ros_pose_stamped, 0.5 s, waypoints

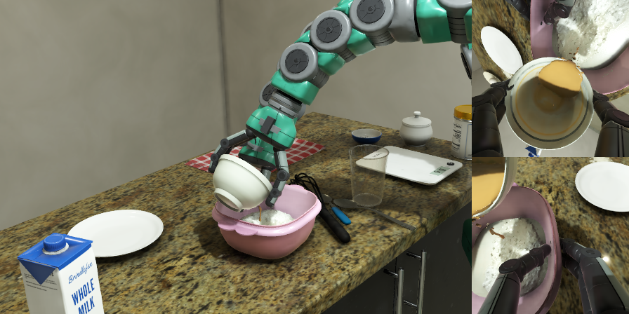R 638 -114 59, 36 55 -76, 84 -55 0, 0, tips 0 -7 145, 12 9 147, -12 8 146. L 613 -17 151, 48 27 -83, -86 33 -39, 107, tips 0 64 146, 12 -59 147, -12 -60 146. Camera 466 953 582, 15 -92 -36, -99 -14 -5
right_pose: {position: {x: 0.6382, y: -0.1136, z: 0.0592}, orientation: {x: -0.825, y: -0.444, z: -0.308, w: 0.167}}
right_gripper: {position: 0.0000}
right_thumb: {thumb_x: 0.0000, thumb_y: -0.0072, thumb_z: 0.1452}
right_index: {index_x: 0.0115, index_y: 0.0086, index_z: 0.1468}
right_middle: {middle_x: -0.0115, middle_y: 0.0078, middle_z: 0.1464}
left_pose: {position: {x: 0.6133, y: -0.0165, z: 0.1514}, orientation: {x: -0.577, y: 0.764, z: -0.041, w: 0.285}}
left_gripper: {position: 0.1065}
left_thumb: {thumb_x: 0.0000, thumb_y: 0.0641, thumb_z: 0.1456}
left_index: {index_x: 0.0115, index_y: -0.0594, index_z: 0.1466}
left_middle: {middle_x: -0.0115, middle_y: -0.0596, middle_z: 0.1462}

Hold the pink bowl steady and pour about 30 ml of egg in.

right_pose: {position: {x: 0.6379, y: -0.1135, z: 0.0594}, orientation: {x: -0.825, y: -0.444, z: -0.308, w: 0.167}}
right_gripper: {position: 0.0001}
right_thumb: {thumb_x: 0.0000, thumb_y: 0.0034, thumb_z: 0.1401}
right_index: {index_x: 0.0115, index_y: -0.0001, index_z: 0.1429}
right_middle: {middle_x: -0.0115, middle_y: 0.0007, middle_z: 0.1434}
left_pose: {position: {x: 0.6091, y: -0.0210, z: 0.1527}, orientation: {x: -0.558, y: 0.754, z: -0.022, w: 0.347}}
left_gripper: {position: 0.0915}
left_thumb: {thumb_x: 0.0000, thumb_y: 0.0522, thumb_z: 0.1478}
left_index: {index_x: 0.0115, index_y: -0.0498, index_z: 0.1479}
left_middle: {middle_x: -0.0115, middle_y: -0.0507, middle_z: 0.1477}
